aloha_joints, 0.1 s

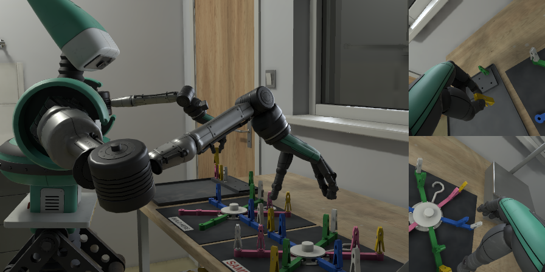R joints 61 65 -45 111 -120 79 -142, 524 -285 187, 0 0 -100, 100 0 0, 96, tips 15 -12 123, 21 106 124, 4 106 125, -13 107 122, -28 104 102. L joints 113 92 -105 119 63 -69 50, 459 415 175, 2 2 -100, -95 -32 -2, 0, tips 15 -36 124, 16 -57 125, 6 -45 63, -10 -42 56, -22 -42 51. Torso joints 302. Base. Camera 187 -1243 441, 14 98 -13, 99 -14 -2
[1.980, 1.614, -1.827, 2.083, 1.092, -1.202, 0.873, 0.00, 0.015, -0.036, 0.124, 0.016, -0.057, 0.125, 0.006, -0.045, 0.063, -0.010, -0.042, 0.056, -0.022, -0.042, 0.051, 1.067, 1.137, -0.788, 1.942, -2.100, 1.379, -2.476, 1.00, 0.015, -0.012, 0.123, 0.021, 0.106, 0.124, 0.004, 0.106, 0.125, -0.013, 0.107, 0.122, -0.028, 0.104, 0.102, 0.302, 0.000, 0.000, 0.000]

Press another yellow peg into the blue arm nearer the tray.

[1.944, 1.600, -1.816, 2.237, 1.031, -1.267, 1.044, 0.00, 0.019, -0.065, 0.110, 0.022, -0.029, 0.111, 0.006, -0.045, 0.063, -0.010, -0.043, 0.056, -0.022, -0.042, 0.051, 1.068, 1.136, -0.788, 1.942, -2.101, 1.379, -2.476, 1.00, 0.015, -0.012, 0.123, 0.021, 0.106, 0.124, 0.004, 0.106, 0.125, -0.013, 0.107, 0.122, -0.028, 0.104, 0.102, 0.301, 0.000, 0.000, 0.000]
